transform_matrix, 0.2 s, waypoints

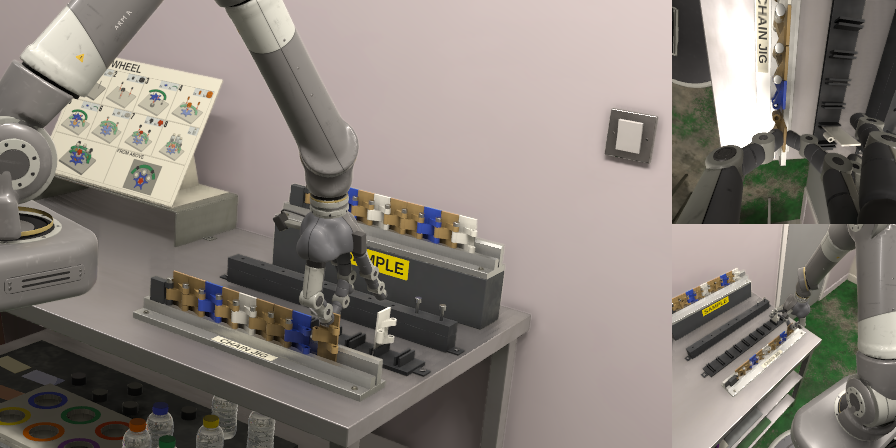R 543 -151 115, 15 3 -99, 96 23 15, 0, tips 0 -11 175, 30 95 176, 0 9 177, -30 103 173. Base. Camera -623 -1369 775, 66 69 -29, 74 -67 8
matrix: -0.228 0.963 0.145 0.543 0.974 0.226 0.034 -0.151 0.000 0.149 -0.989 0.115; gripper: 0.000; thumb: 0.000 -0.011 0.175; index: 0.030 0.095 0.176; middle: 0.000 0.009 0.177; ring: -0.030 0.103 0.173
base: 0.000 0.000 0.000

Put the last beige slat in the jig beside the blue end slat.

matrix: -0.229 0.962 0.147 0.543 0.973 0.226 0.034 -0.151 -0.001 0.150 -0.989 0.105; thumb: 0.000 0.010 0.163; middle: 0.000 -0.024 0.157; ring: -0.030 0.108 0.170
